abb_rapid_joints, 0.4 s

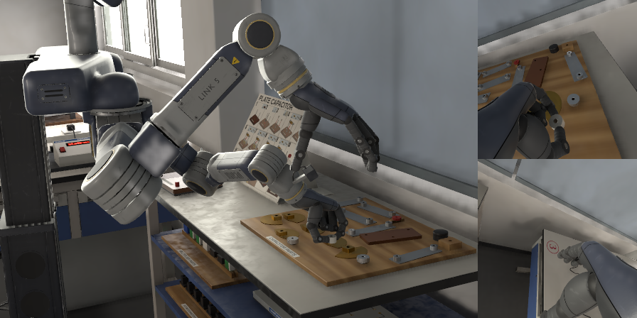R joints 90 91 -48 93 82 -97 14, 401 -493 358, 0 0 -100, 97 -26 0, 96, tips 15 -12 123, 21 106 124, 4 106 125, -13 107 122, -28 104 102. L joints -5 50 -62 79 6 -87 95, 538 -92 63, 13 -28 -95, -91 -41 0, 7, tips 18 -31 107, 18 -62 108, 7 -43 64, -9 -40 57, -21 -41 52. Torso joints 616. Base. Camera 22 -1564 651, 20 95 -24, 97 -22 -5
T_ROB_R: MoveAbsJ [90.3,90.8,-47.7,92.7,82.0,-96.5,14.0], vmax, fine, tool0;
T_ROB_R: g_MoveTo 96.0;
T_ROB_R: Set_thumb [15.0,-12.1,123.1];
T_ROB_R: Set_index [21.1,105.7,124.2];
T_ROB_R: Set_middle [4.0,106.3,125.3];
T_ROB_R: Set_ring [-12.5,106.7,121.6];
T_ROB_R: Set_little [-28.1,104.4,102.2];
T_ROB_L: MoveAbsJ [-5.1,49.8,-62.1,78.7,5.8,-87.3,94.7], vmax, fine, tool0;
T_ROB_L: g_MoveTo 6.9;
T_ROB_L: Set_thumb [17.8,-30.6,106.6];
T_ROB_L: Set_index [17.8,-61.6,108.3];
T_ROB_L: Set_middle [6.7,-43.3,64.2];
T_ROB_L: Set_ring [-9.5,-40.5,57.3];
T_ROB_L: Set_little [-21.4,-40.5,51.7];
Set_torso [615.8];
Set_base [0.0,0.0,0.0];

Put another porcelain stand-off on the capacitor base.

T_ROB_R: MoveAbsJ [90.3,90.8,-47.7,92.6,82.0,-96.5,13.9], vmax, fine, tool0;
T_ROB_R: Set_thumb [14.9,-12.0,123.1];
T_ROB_L: MoveAbsJ [10.9,45.8,-63.2,92.6,5.8,-93.2,89.4], vmax, fine, tool0;
T_ROB_L: g_MoveTo 0.0;
T_ROB_L: Set_thumb [18.3,-36.9,103.3];
T_ROB_L: Set_index [19.1,-52.6,104.0];
T_ROB_L: Set_middle [6.7,-44.4,62.5];
T_ROB_L: Set_ring [-10.1,-43.1,55.7];
T_ROB_L: Set_little [-21.1,-40.6,51.6];
Set_base [0.0,0.1,0.0];
